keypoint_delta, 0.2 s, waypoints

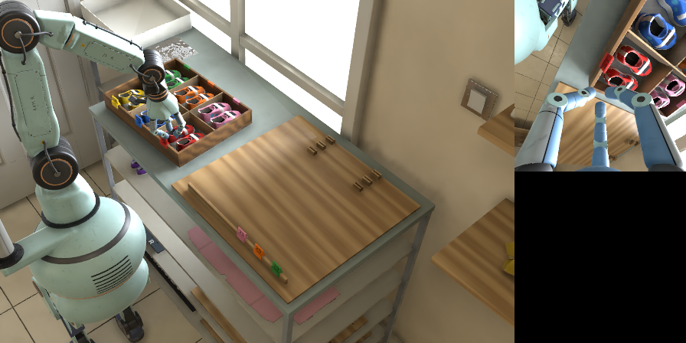R -248 1195 1339, 11 99 10, 72 -15 68, 17, tips 0 -17 147, 14 8 146, -14 9 147. Base. Camera 2144, 1 71 70, 100 -1 0

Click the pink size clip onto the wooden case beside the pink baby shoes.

R534501453505499504498500498t500500500i500500500m500500500 B499500500
